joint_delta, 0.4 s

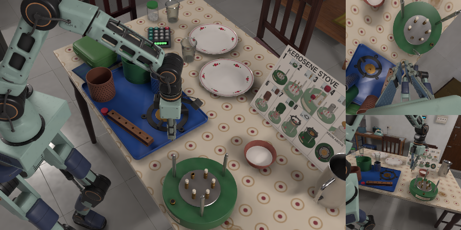R joints -32 28 -17 97 10 56 -6, 503 168 999, -1 1 -100, 31 -95 -1, 11. Torso joints 370. Base. Camera 803 -515 1958, -26 60 -76, 93 38 -2

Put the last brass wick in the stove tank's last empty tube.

R582621512371523505436495 B500500500
